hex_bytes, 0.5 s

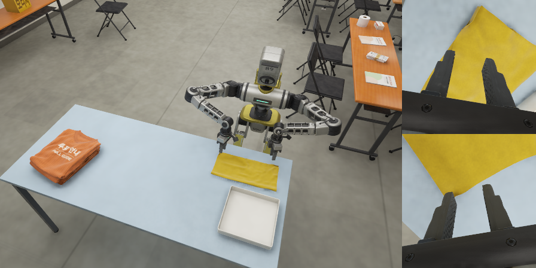R 148 1335 1143, -8 98 -16, -53 -18 -83, 34. L 462 1336 1090, -1 98 -19, 6 -18 -98, 36. Base. Camera 1430, 1 72 69, 100 -1 0

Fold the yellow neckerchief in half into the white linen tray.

A638C48A3881794C05A9764579186E870862441AC0800800800
